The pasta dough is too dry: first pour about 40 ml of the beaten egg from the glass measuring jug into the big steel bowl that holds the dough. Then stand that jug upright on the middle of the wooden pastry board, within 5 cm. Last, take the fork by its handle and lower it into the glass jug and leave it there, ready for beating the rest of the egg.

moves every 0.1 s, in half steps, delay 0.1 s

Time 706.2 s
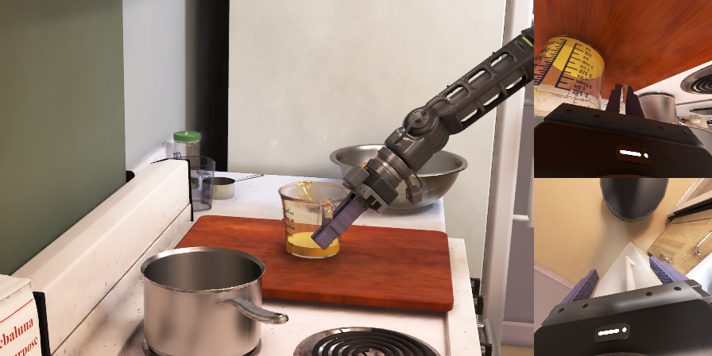C515 R685610782500600500424500435110e752530731 L524627610432570479522493403012e642534629

hold
hold
hold
hold
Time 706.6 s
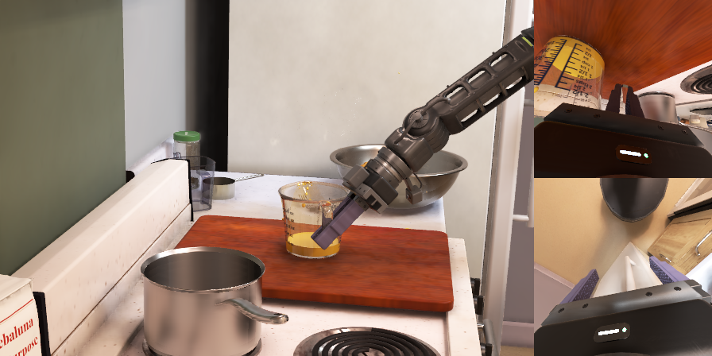C515 R685610782500600500424500435110e752530731 L524627610432570479522493403012e642534629

hold
L504502501500500502516
hold
hold
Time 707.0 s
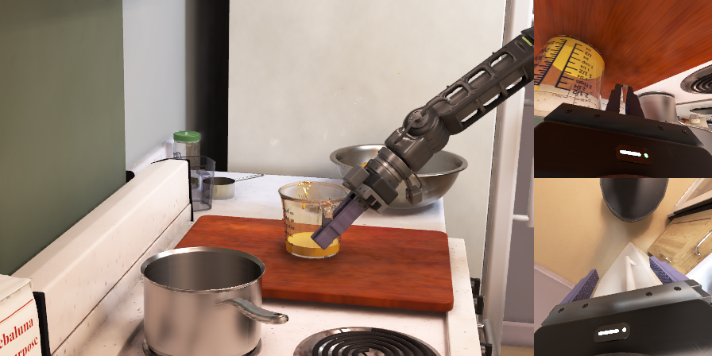C515 R686610782500600500424500435110e752530731 L524627610431569479522493403012e642534629

hold
hold
L502498500
hold
